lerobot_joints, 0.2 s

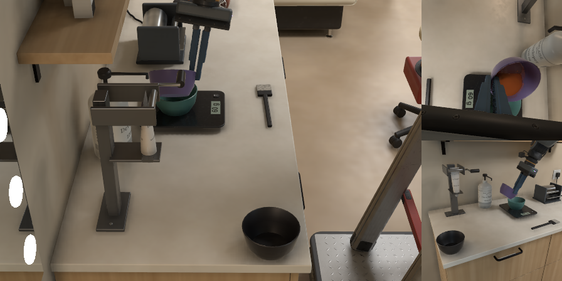R joints 3 24 98 28 53 75, 674 67 1034, 16 37 -91, 99 -11 13, 5. Torso joints 623. Camera 607 1444 1853, 2 -80 -59, -100 -1 -1
{"j1.pos": 3.3, "j2.pos": 23.7, "j3.pos": 98.3, "j4.pos": 28.5, "j5.pos": 52.8, "j6.pos": 75.0, "grip.pos": 4, "t1.pos": 623.3}

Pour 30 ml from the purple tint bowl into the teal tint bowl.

{"j1.pos": 4.5, "j2.pos": 23.9, "j3.pos": 98.7, "j4.pos": 31.6, "j5.pos": 53.3, "j6.pos": 72.1, "grip.pos": 0, "t1.pos": 623.3}
